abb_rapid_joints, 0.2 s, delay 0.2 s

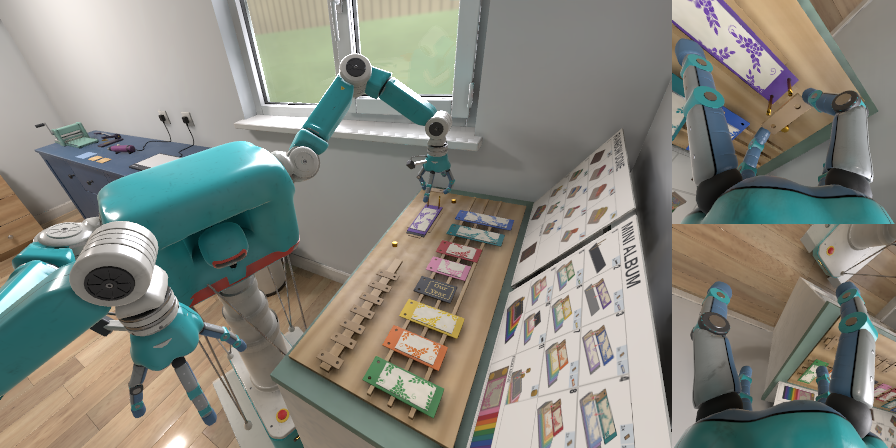R joints 87 45 -46 98 -85 116 162, 456 -162 208, -1 -1 -100, 0 100 -1, 126, tips 0 -73 123, 72 0 123, 0 72 123, -72 0 123. L joints 33 132 -70 102 129 -56 -6, 225 667 81, -1 0 -100, -94 -34 0, 55, tips 0 35 123, 91 0 113, 0 -34 123, -92 0 112. Torso joints 324. Base. Camera 814 -109 611, -70 44 -56, 60 79 -13
T_ROB_R: MoveAbsJ [87.1,45.2,-45.5,97.7,-84.7,115.9,161.7], vmax, fine, tool0;
T_ROB_R: g_MoveTo 126.1;
T_ROB_R: Set_thumb [0.0,-72.6,123.2];
T_ROB_R: Set_index [72.4,0.0,123.3];
T_ROB_R: Set_middle [0.0,72.4,123.3];
T_ROB_R: Set_ring [-72.4,0.0,123.3];
T_ROB_L: MoveAbsJ [32.8,132.0,-69.9,101.8,128.5,-55.6,-6.4], vmax, fine, tool0;
T_ROB_L: g_MoveTo 54.9;
T_ROB_L: Set_thumb [0.0,34.8,122.8];
T_ROB_L: Set_index [91.4,0.0,112.8];
T_ROB_L: Set_middle [0.0,-33.5,123.1];
T_ROB_L: Set_ring [-92.5,0.0,111.9];
Set_torso [323.9];
Set_base [0.0,0.0,0.0];

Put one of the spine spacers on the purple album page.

T_ROB_L: MoveAbsJ [32.9,131.7,-70.4,100.7,128.7,-55.8,-7.4], vmax, fine, tool0;
T_ROB_L: g_MoveTo 40.0;
T_ROB_L: Set_thumb [0.0,32.5,122.4];
T_ROB_L: Set_index [94.1,0.0,111.2];
T_ROB_L: Set_middle [0.0,-30.2,123.0];
T_ROB_L: Set_ring [-92.4,0.0,112.0];
Set_base [-0.1,0.0,0.0];
